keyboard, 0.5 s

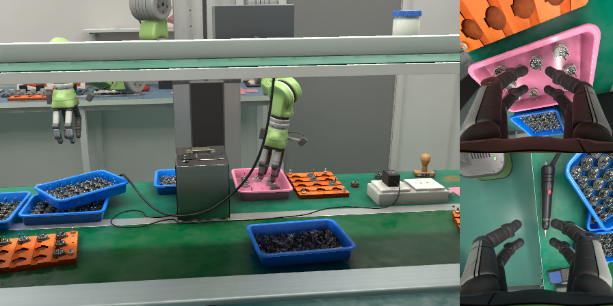R -500 369 1502, 1 100 0, 1 0 -100, 47, tips 18 -31 146, 18 31 146, -18 31 146, -18 -31 146. L 111 476 1432, -17 98 5, -26 0 -97, 26, tips 18 21 147, 18 -21 147, -18 -22 146, -18 22 146. Base. Camera 525, 0 27 96, 100 1 0

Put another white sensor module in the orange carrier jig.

L> a1 f22 w1 x10 thumb 0 -5 0 index 0 5 0 middle 0 4 0 ring 0 -4 0
